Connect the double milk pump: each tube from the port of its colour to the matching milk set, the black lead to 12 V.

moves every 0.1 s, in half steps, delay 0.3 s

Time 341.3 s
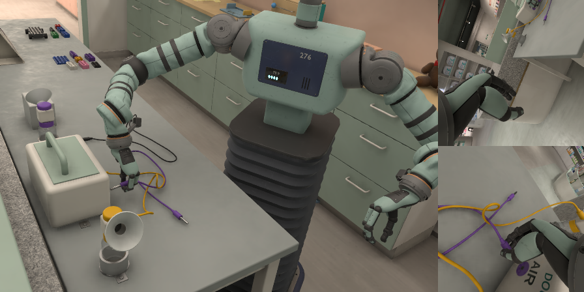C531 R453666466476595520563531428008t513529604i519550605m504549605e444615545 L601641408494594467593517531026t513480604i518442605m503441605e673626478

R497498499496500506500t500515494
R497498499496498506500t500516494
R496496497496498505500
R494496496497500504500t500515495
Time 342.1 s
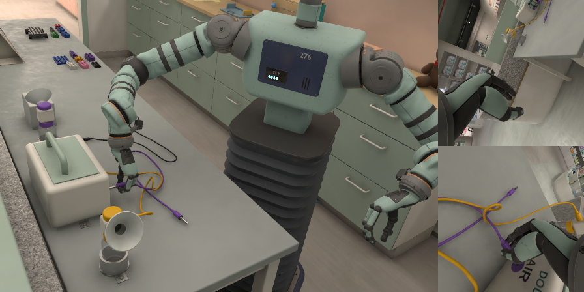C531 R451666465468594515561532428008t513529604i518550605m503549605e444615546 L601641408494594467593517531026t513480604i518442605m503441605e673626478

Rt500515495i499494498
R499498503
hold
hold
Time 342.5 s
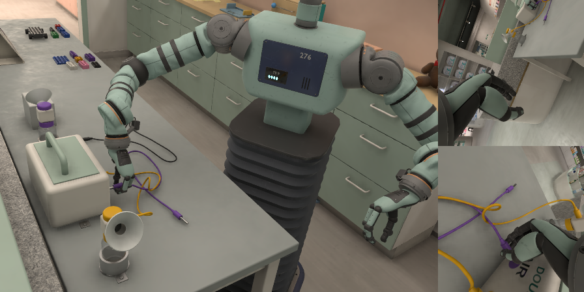C531 R449666463468594515561532428009t513528604i519550605m504549605e444615544 L601641408494594467593517531026t513480604i518442605m503441605e673626478

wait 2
Rt502527487i499486494m500487493
Rt506541472i498475486m501482489
R498496501500498500500t508546464i498470482m501479487
R495498498502494499500i498470481
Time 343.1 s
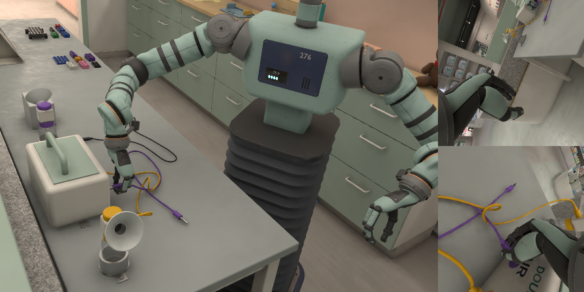C531 R449666463468594515561532428008t513529604i518550605m503549605e444615544 L601641408494594467593517531026t513480604i518442605m503441605e673626478

R490498494502492499500
R486498494502494499500t506543466m502478487
R482496491500496500500
R478496489500496500500
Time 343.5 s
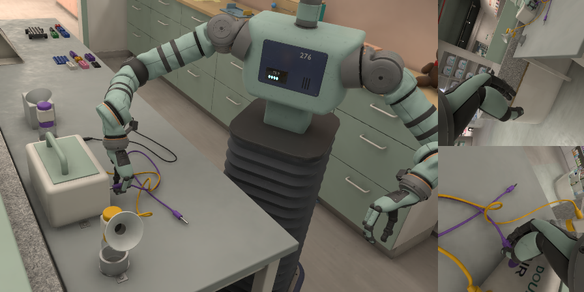C531 R449666463468594515564533430004t516532603i518549605m504549604e444615543 L601641408493594467593517531026t513480604i518442605m503441605e673626478

R486488487t503537469i498471481m501483491
Rt502534471i498470481m501489494
hold
hold
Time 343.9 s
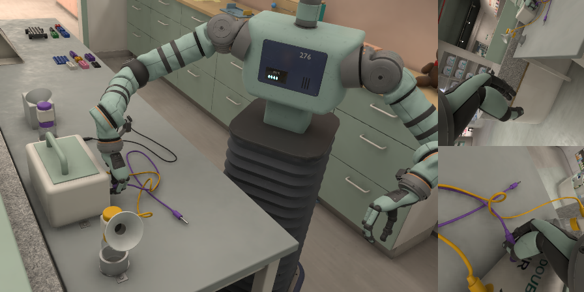C531 R445668463468594515566533433000t521542599i518546603m504539601e445616542 L600640408494594467593517531026t513480604i518442605m503441605e673626477

hold
Rt500534471i498469480m501489493
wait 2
R500488496t499520488i499483492m501494496
R501496502498500501500t500500499i500499500m500500499
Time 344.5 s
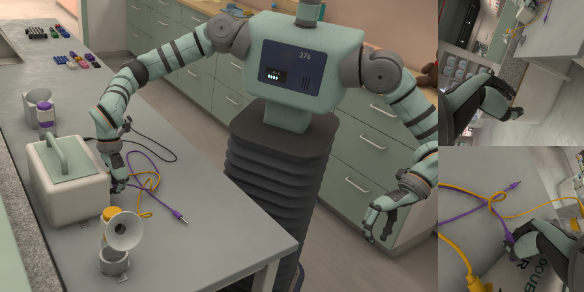C531 R446668463468593515566534433000t522542599i518546604m504539602e445616542 L601640408494594467593517531026t513480604i518442605m503441605e673626477

R504496503493498508500t500499500i500501500m501501500
R506494504486498516500t500499500i501501500m501502500
R511494508481496521500t500499500i500501500m501502500e502516535
R513494512479494524500t499498500i500502500m500503500
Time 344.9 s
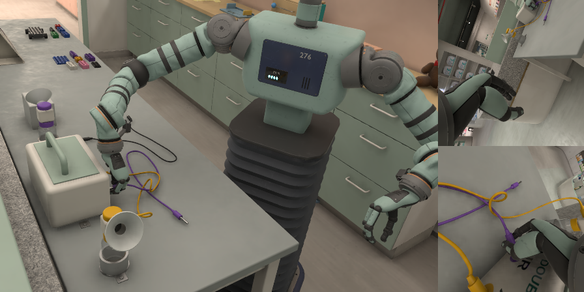C531 R446669463466593514566534433000t521540600i517547605m503539602e445616542 L601641408494594467593517531026t513480604i518442605m503441605e673626477

R514494511477494525500t496490502i500507500m500512500
R513494509477494525500t493487503i500506500m500515501
R513496507477494525500t493489504m500514502
R511498508477494525500m500505502
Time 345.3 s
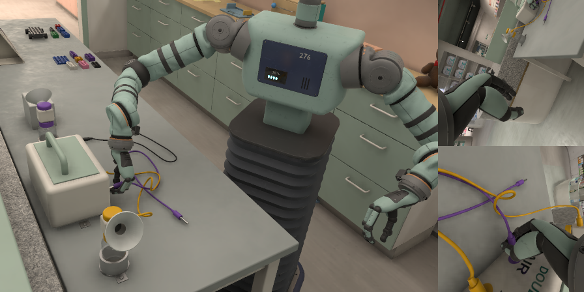C531 R447668464449586497563535430000t521536601i518550605m504545603e445619552 L601641408494594467593517531026t513480604i518442605m503441605e673626478

R511500508477494525500t497496501m500500501
R509500509477494525500
R509498509478494527500i500500501
R511498508478494527500
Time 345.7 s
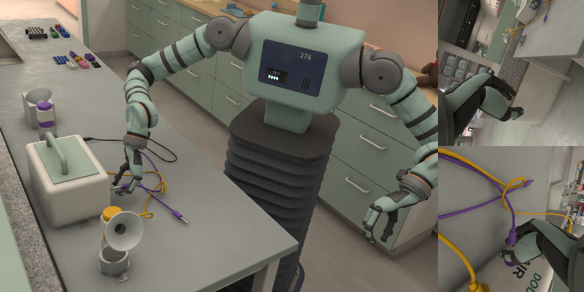C531 R449667464436574482560534427018t514525604i518555605m504557605e447622558 L601641408493594467593517531026t513480604i518442605m503441605e673626478

R511498508477494525500
R509498509477494525500
R508498507480494523500
R507498505485496519500
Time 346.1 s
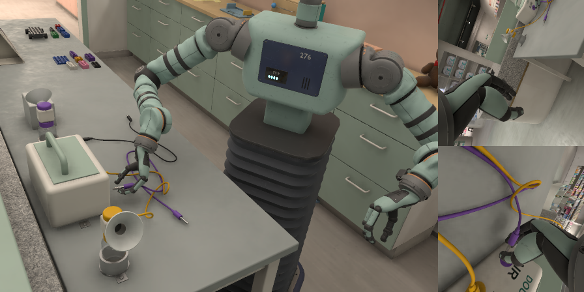C531 R451667465424556468556533424019t513524604i518555606m504556605e451628565 L601641408493594467593517531026t513480604i518442605m503441605e673626478

R505498504491498509500
hold
hold
hold
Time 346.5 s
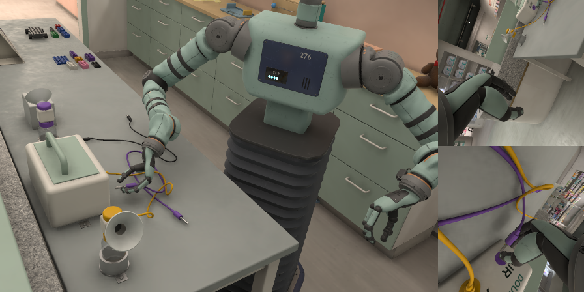C531 R452667466418540459554531422019t513524604i518555606m504556605e457634571 L601641408493594467593517531026t513480604i518442605m503441605e673626477

hold
hold
hold
hold
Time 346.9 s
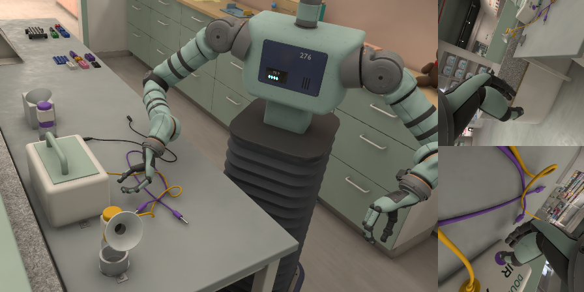C531 R452667466418539458555531422019t513524604i518555606m504556605e457634572 L601641408493594467593517531026t513480604i518442605m503441605e673626477

hold
Rt500511500i500491500m500486497
Rm500483494
hold
Ri500496499
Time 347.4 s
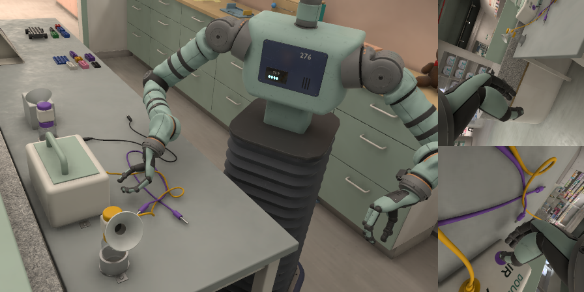C531 R452667466418539458554531422019t513524604i518555606m504556605e457634572 L601641408494594467593517531026t513480604i518442605m503441605e673626477

hold
hold
hold
hold
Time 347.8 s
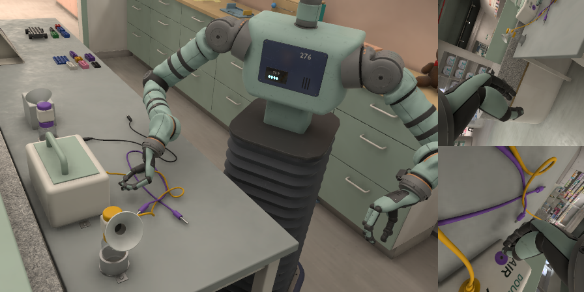C531 R452667466418539458554531422000t513534604i518546605m504539600e457634572 L601641408494594467593517531026t513480604i518442605m503441605e673626477

hold
R495498498499500503500
R487498493
R487498491
R487498493
R487498493
R488498495
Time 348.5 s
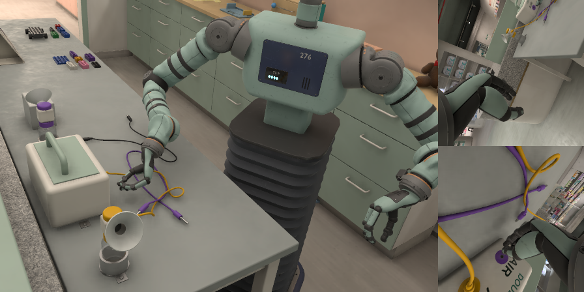C531 R451667465418538458554531422000t513534604i518545605m504539600e457633571 L601641408494594467593517531026t513480604i518442605m503441605e673626477

R488498495
R491498496
R493498495
R494496496
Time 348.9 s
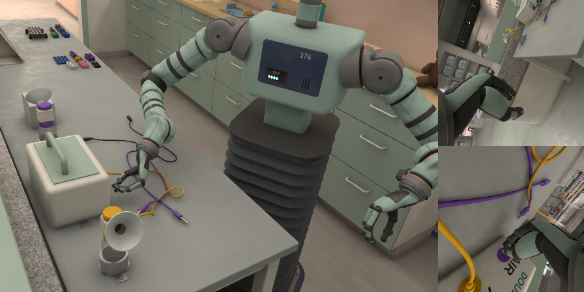C531 R448667463418538458554531422000t513534604i518545605m504539600e456633569 L601641408493594467593517531026t513480604i518442605m503441605e673626477

hold
hold
R501498502
hold
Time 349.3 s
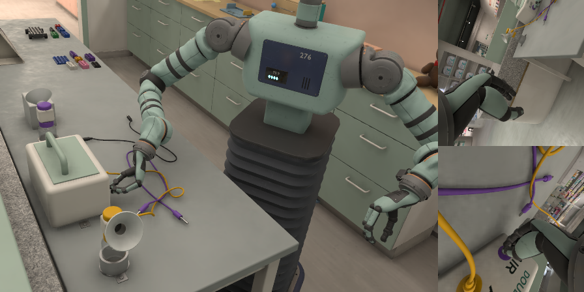C531 R446667462418538458554531422000t513534604i518545605m504539600e455632568 L601641408494594467593517531026t513480604i518442605m503441605e673626477

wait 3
Rt500493500i500506500m500513505
R499498503t500490500i500510500m500516505
Ri500509500m500514505
R502496504
R508496507
R514496511
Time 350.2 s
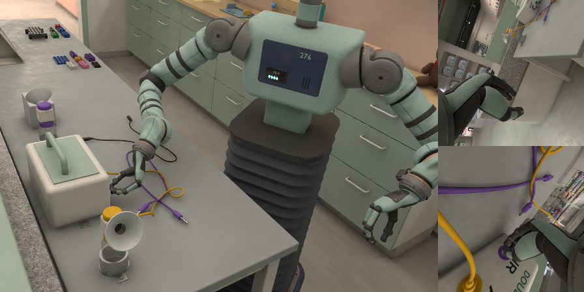C531 R446667462418538458554531422011t513528604i518552605m503551604e455632568 L601641408493594467593517531026t513480604i518442605m503441605e673626477

R519496515
R520496517
R519496515
R515496512
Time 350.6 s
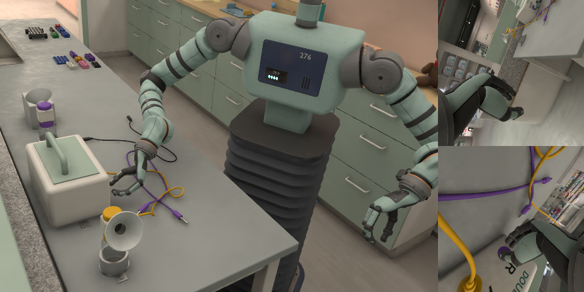C531 R448667463418538458554531422018t513524604i518555605m503555605e456633569 L601641408494594467593517531026t513480604i518442605m503441605e673626477

hold
R502498504
hold
hold
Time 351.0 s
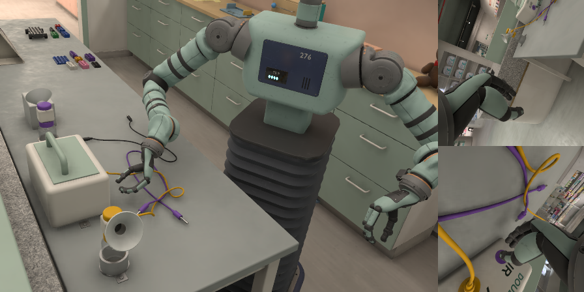C531 R452667466418538458554531422018t513524604i518555605m503555605e457634572 L601641408493594467593517531026t513480604i518442605m503441605e673626477

hold
hold
R501498502
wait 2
Rt499506500i500494500m500494500
Rt500510500i500490500m501484494
Rt500510500i500491500
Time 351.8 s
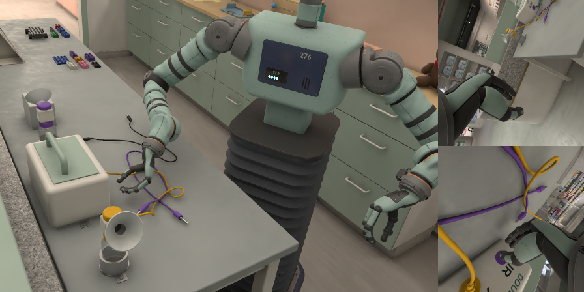C531 R452667466418538458554531422018t513524604i518555605m503555605e457634572 L601641408494594467593517531026t513480604i518442605m503441605e673626477

hold
hold
hold
hold
